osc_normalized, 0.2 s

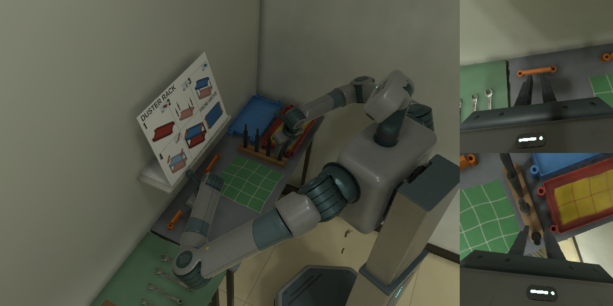R 559 -143 78, 25 -4 -97, -15 -99 0, 40. L 583 381 94, 48 19 -85, 35 -93 0, 20. Base. Camera -320 914 1474, 53 -45 -72, -66 -75 -1

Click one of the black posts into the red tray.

[0.000, 0.000, 0.000, -0.004, 0.004, 0.001, 1.00, 0.000, 0.000, 0.000, 0.000, 0.000, 0.000, 0.68, 0.000, 0.000, 0.000]
